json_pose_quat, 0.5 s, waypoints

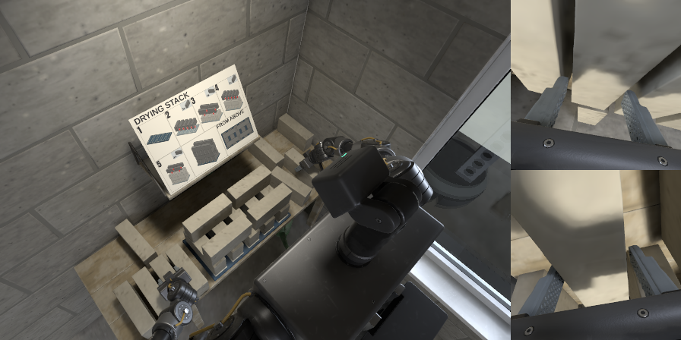R 502 -550 765, 39 -1 -92, 1 100 0, 74. L 472 252 794, 65 -4 -76, -1 100 -6, 63. Base. Camera 32 297 2068, 38 -41 -83, -67 -74 5
{"right": {"position": [0.502, -0.550, 0.765], "rotation": [0.200, 0.006, 0.980, -0.003], "gripper": 0.074}, "left": {"position": [0.472, 0.252, 0.794], "rotation": [0.348, -0.017, 0.937, -0.027], "gripper": 0.063}, "base": [0.000, 0.000, 0.000]}

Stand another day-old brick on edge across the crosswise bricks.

{"right": {"position": [0.505, -0.550, 0.763], "rotation": [0.197, 0.006, 0.980, -0.003]}, "left": {"position": [0.473, 0.252, 0.810], "rotation": [0.338, -0.011, 0.941, -0.010]}, "base": [0.000, 0.000, -0.001]}
